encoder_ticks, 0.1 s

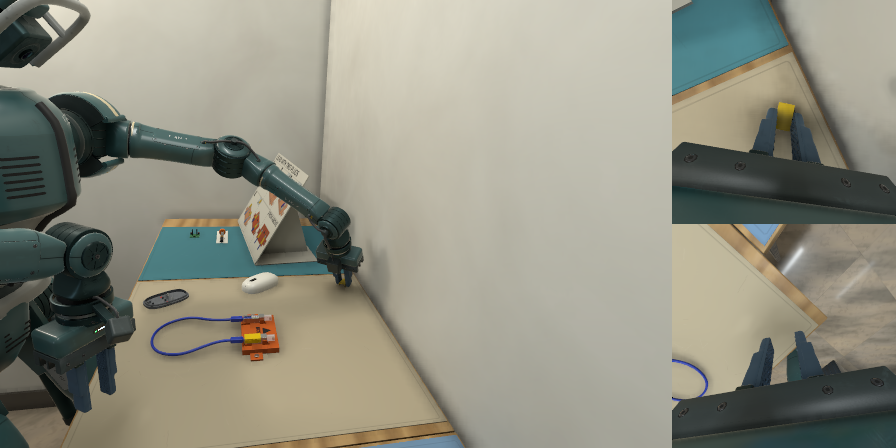R joints 92 63 -109 132 -101 76 88, 327 -228 91, 0 1 -100, -31 -95 -1, 28. L joints 83 24 -119 44 -100 66 100, 634 365 19, 14 43 -89, 94 -34 -1, 18. Torso joints 398. Base. Camera 666 -695 508, -6 95 -30, 99 8 7
3097,2764,804,3548,897,2913,3052,28,2998,2317,690,2547,912,2803,3187,18,398,0,0,2048

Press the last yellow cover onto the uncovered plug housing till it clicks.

3097,2764,804,3548,897,2913,3052,28,3037,2341,690,2607,907,2829,3199,0,398,0,0,2048
